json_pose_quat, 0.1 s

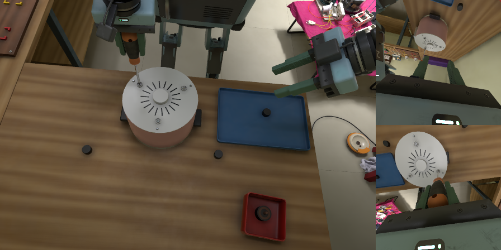R 346 -152 281, 1 0 -100, 9 -100 0, 33. L 424 166 324, 1 -71 -71, 100 1 1, 46. Base. Camera 718 -32 730, -40 4 -92, -7 100 7
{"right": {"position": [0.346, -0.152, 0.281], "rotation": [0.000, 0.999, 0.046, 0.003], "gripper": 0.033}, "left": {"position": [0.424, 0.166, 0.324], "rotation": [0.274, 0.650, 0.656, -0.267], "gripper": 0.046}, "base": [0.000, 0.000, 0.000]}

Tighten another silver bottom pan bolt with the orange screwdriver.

{"right": {"position": [0.346, -0.152, 0.277], "rotation": [0.000, 1.000, -0.007, -0.002], "gripper": 0.000}, "left": {"position": [0.425, 0.166, 0.323]}}
